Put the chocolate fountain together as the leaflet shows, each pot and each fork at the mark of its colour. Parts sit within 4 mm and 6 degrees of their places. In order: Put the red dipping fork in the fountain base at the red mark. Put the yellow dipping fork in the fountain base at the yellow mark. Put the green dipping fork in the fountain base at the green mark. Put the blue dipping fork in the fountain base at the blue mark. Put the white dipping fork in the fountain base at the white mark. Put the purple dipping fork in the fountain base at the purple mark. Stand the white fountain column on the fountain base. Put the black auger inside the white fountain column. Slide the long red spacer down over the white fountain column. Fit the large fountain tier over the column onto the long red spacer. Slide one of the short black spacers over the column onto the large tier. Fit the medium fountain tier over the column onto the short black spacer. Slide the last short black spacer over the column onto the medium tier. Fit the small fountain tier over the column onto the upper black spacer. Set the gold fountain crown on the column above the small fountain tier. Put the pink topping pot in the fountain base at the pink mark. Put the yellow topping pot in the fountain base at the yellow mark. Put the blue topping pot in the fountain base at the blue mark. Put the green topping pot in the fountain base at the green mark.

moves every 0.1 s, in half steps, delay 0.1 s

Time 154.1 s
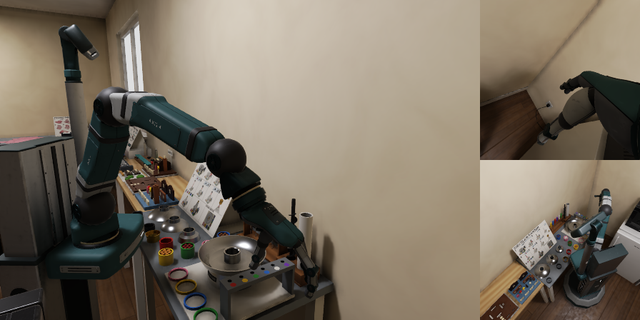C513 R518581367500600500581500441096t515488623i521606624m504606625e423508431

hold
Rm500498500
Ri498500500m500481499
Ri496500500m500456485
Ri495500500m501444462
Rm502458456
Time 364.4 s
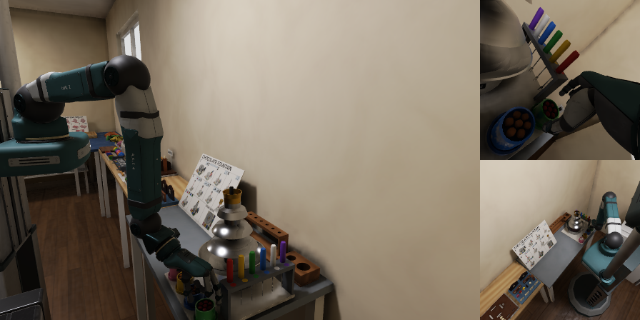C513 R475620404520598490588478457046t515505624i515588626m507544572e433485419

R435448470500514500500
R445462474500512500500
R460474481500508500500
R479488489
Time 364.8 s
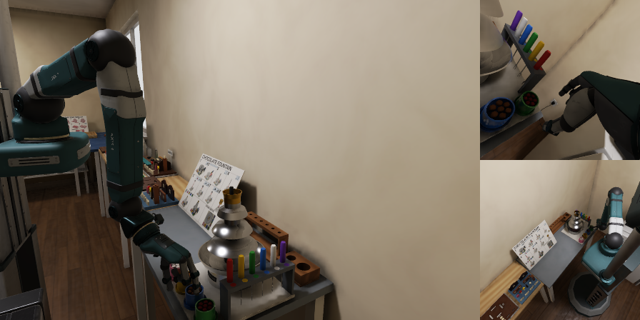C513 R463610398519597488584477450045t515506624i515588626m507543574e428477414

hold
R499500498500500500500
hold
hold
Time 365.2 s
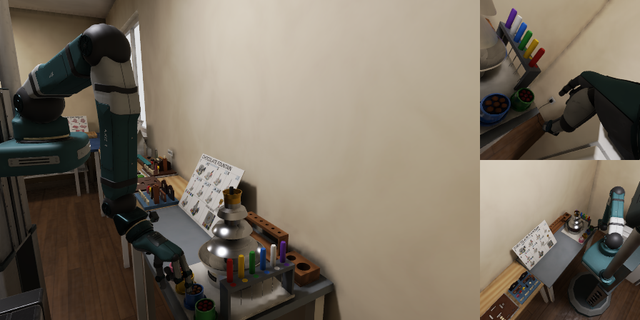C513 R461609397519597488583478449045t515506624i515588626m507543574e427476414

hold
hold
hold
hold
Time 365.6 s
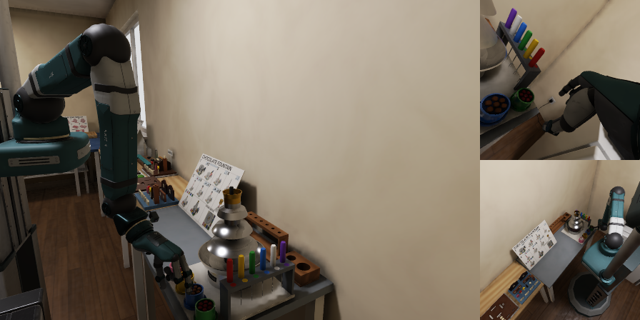C513 R461609397519597488583478449045t515506624i515588626m507543574e427476414

hold
hold
hold
hold
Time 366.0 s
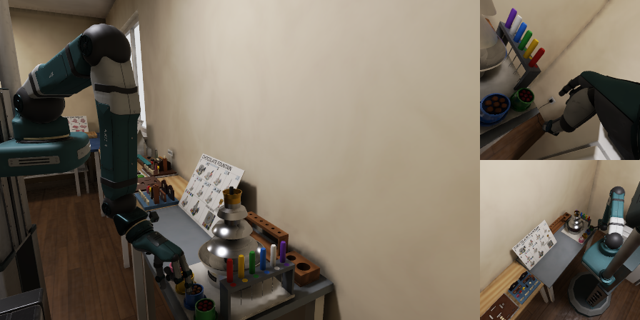C513 R461609397519597488583478449045t515506624i515588626m507543574e427476414

done
